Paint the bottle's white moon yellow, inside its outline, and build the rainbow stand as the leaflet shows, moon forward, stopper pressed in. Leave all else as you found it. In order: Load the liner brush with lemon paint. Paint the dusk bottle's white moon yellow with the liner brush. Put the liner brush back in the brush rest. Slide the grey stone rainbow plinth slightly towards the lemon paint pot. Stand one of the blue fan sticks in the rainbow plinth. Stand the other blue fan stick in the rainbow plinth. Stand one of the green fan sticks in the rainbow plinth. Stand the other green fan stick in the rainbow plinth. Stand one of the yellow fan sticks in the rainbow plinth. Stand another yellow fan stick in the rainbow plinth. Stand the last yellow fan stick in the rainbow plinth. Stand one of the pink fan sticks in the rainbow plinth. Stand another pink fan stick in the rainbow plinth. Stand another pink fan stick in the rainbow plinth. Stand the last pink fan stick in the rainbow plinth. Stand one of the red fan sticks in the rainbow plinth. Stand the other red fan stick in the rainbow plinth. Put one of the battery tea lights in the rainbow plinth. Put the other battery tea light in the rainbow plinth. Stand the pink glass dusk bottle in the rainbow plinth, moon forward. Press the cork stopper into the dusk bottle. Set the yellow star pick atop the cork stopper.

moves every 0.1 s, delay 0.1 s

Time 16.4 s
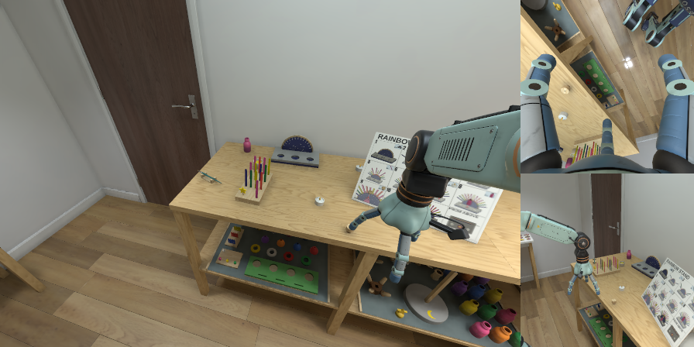C535 R578608327499600500404499472142t500418647i571541647m429541647e549514251 E485535

hold
R500498500
R500494500e501494499
R500488500e501487499
R500482500e502481499
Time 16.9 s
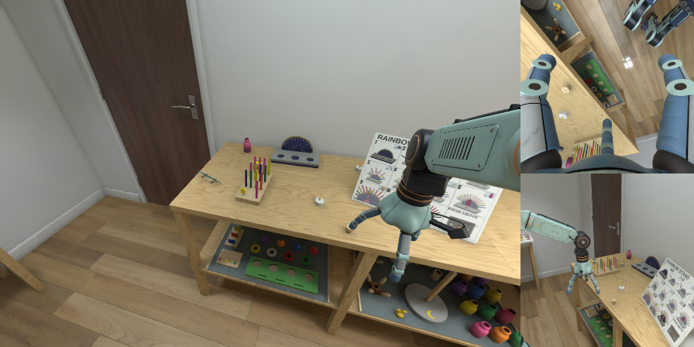C535 R578607327499600500404499472142t500418647i571541647m429541647e549515251 E485535

R500477500e501480498
R500474501e501480498
R500477501e501480499
R500479500e501480499
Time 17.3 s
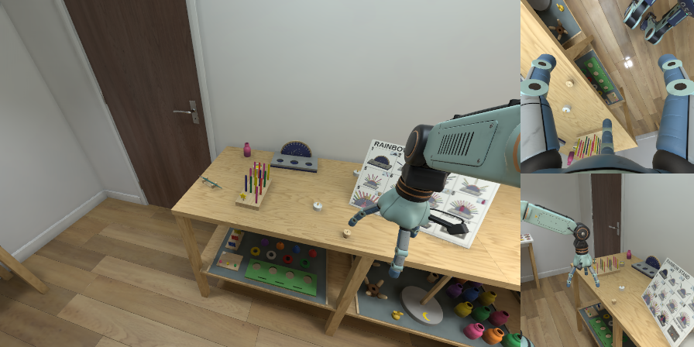C535 R578606329499600500404499472142t500418647i571541647m429541647e549515252 E485535

R500480500e501480499
R500480500e501480500
R500479500e501479500
R500478501e501478500
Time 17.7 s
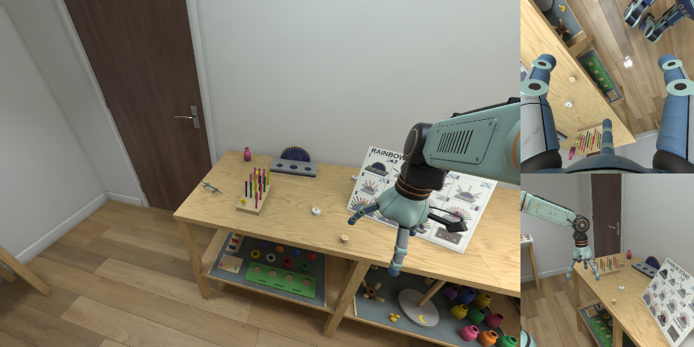C535 R578605329499600500404499472142t500418647i571541647m429541647e550515252 E485535

R500479501e501478500
R500479501e501477500
R499478500501500500500e501477499
R499478501e501477499
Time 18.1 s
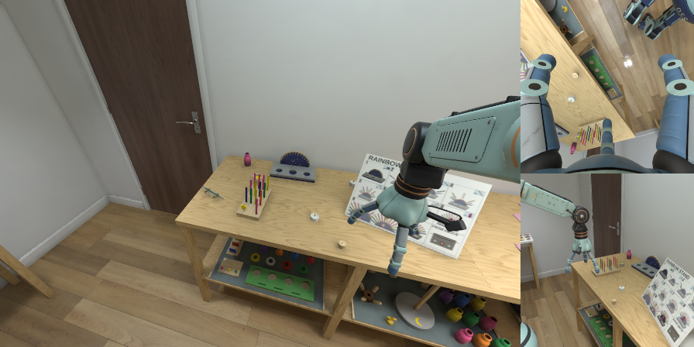C535 R578605330499600500404499472142t500418647i571541647m429541647e550515253 E485535

R500479501e501477501
R500481500e502477502
R500482500e502476502
R500485500e503476503
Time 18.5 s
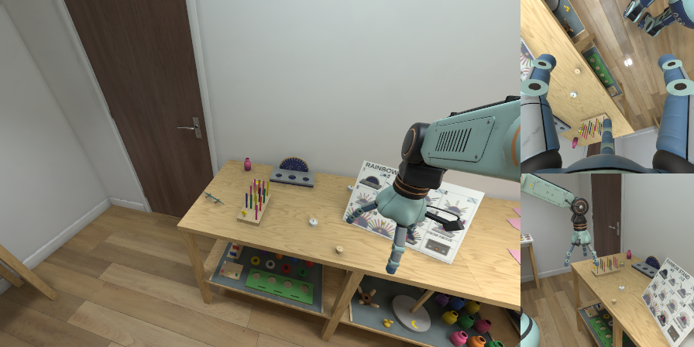C535 R577606331499600501404499472142t500418647i571541647m429541647e550514253 E485535

R500491499499500500500e503481504
hold
R501501498
hold
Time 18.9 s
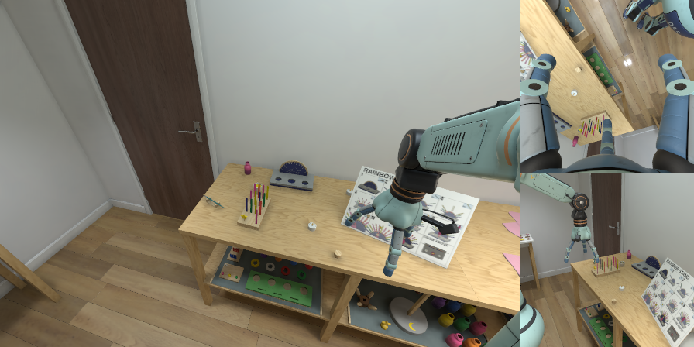C535 R577609331499600500404499472142t500418647i571541647m429541647e551513254 E485535

hold
hold
hold
B503501499
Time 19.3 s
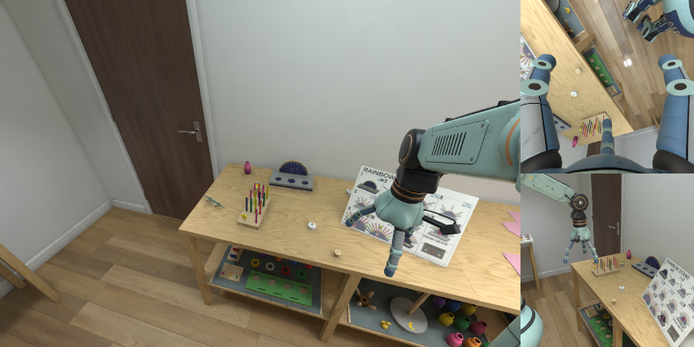C535 R577609330499600500404499472142t500418647i571541647m429541647e551513254 E485535

B509504497
B516507495
B524510493
B531513491
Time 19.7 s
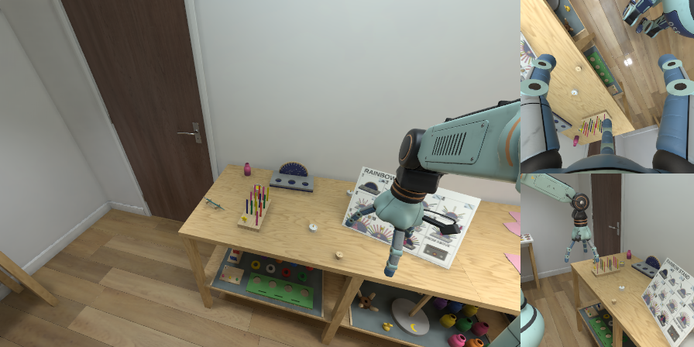C535 R577608331499600500404499472142t500418647i571541647m429541647e551513254 E485535

B538516489
B543518488
B548520486
B552522484
